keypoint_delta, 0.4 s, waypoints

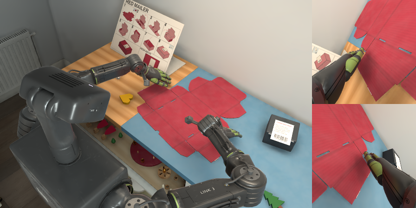R 263 1015 734, 11 97 -20, 64 9 77, 30, tips 55 104 74, 27 144 96, 5 154 102, -18 145 97, -40 123 85. L -24 1016 1107, -15 98 15, -90 -7 -42, 29, tips 55 -104 74, 26 -141 100, 4 -153 102, -17 -145 97, -40 -123 85. Base. Camera 1893, 0 72 70, 100 0 0

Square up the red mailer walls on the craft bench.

R500515499503501503497500496t501500500i500500500m500499500r500500500l500501500 L498516499505500502497499498t501500500i500497496m500501501r500500500l500500500 B500500500
